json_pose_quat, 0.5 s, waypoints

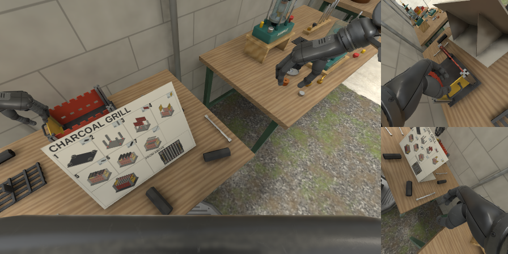R 440 -300 1103, 0 0 -100, 32 95 0, 40, tips 15 19 124, 23 74 126, 7 74 125, -10 41 67, -21 39 60. L 390 535 969, 0 -2 -100, -47 88 -2, 21, tips 15 -29 125, 23 -66 126, 7 -65 125, -10 -42 59, -22 -41 53. Base. Head 0 58. Camera 60 1 1458, 53 0 -85, 0 -100 0
{"right": {"position": [0.440, -0.300, 1.103], "rotation": [0.000, -0.160, -0.987, -0.001], "gripper": 0.040, "thumb": [0.015, 0.019, 0.124], "index": [0.023, 0.074, 0.126], "middle": [0.007, 0.074, 0.125], "ring": [-0.010, 0.041, 0.067], "little": [-0.021, 0.039, 0.060]}, "left": {"position": [0.390, 0.535, 0.969], "rotation": [0.003, 0.240, -0.971, 0.009], "gripper": 0.021, "thumb": [0.015, -0.029, 0.125], "index": [0.023, -0.066, 0.126], "middle": [0.007, -0.065, 0.125], "ring": [-0.010, -0.042, 0.059], "little": [-0.022, -0.041, 0.053]}, "base": [0.000, 0.000, 0.000], "head": [0.001, 1.013]}

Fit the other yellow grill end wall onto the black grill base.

{"right": {"position": [0.440, -0.299, 1.103], "rotation": [0.000, -0.159, -0.987, -0.002], "ring": [-0.010, 0.041, 0.065], "little": [-0.021, 0.040, 0.058]}, "left": {"position": [0.356, 0.520, 0.975], "rotation": [0.007, 0.049, -0.999, 0.002], "gripper": 0.037, "thumb": [0.015, -0.021, 0.125], "index": [0.023, -0.071, 0.126], "middle": [0.007, -0.073, 0.125], "ring": [-0.010, -0.041, 0.065], "little": [-0.022, -0.039, 0.058]}, "base": [0.000, 0.000, -0.001], "head": [-0.001, 1.002]}
